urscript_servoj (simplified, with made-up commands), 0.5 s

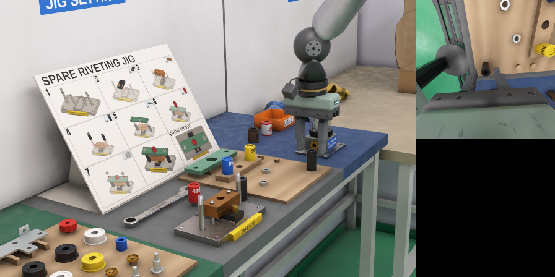R joints -18 22 8 122 -5 37 -59, 419 179 63, 0 -1 -100, 100 -1 0, 39. Torso joints 514. Camera -113 1349 495, 54 -78 -30, -83 -56 -4
servoj([-0.3209, 0.3832, 0.1426, 2.1250, -0.0956, 0.6450, -1.0299])
rq_move(165)
set_torso([0.514])

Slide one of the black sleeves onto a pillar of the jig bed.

servoj([-0.3248, 0.4147, 0.1378, 2.1326, -0.1047, 0.6053, -1.0224])
